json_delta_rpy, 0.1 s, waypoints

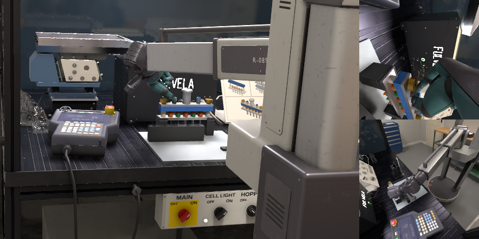R 856 118 127, -2 -74 -67, 100 -1 -2, 0, tips 13 36 121, 17 57 121, 7 33 70, -8 28 64, -17 31 57. Base. Camera -929 640 509, 93 -29 -23, -28 -96 6

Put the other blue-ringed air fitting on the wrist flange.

{"arm": {"position": {"x": 0.0, "y": -1.3, "z": -5.5}, "rotation": {"roll": 0.1, "pitch": 0.1, "yaw": 0.0}, "thumb": {"thumb_x": 3.6, "thumb_y": 14.4, "thumb_z": -5.1}, "index": {"index_x": 2.0, "index_y": -11.2, "index_z": -4.0}, "middle": {"middle_x": 0.0, "middle_y": -0.4, "middle_z": 0.7}, "ring": {"ring_x": -0.2, "ring_y": 0.2, "ring_z": -0.7}, "little": {"little_x": 0.5, "little_y": 0.0, "little_z": 0.7}}, "base": {"forward": 0.1, "left": 0.0, "turn_left": 0.0}}
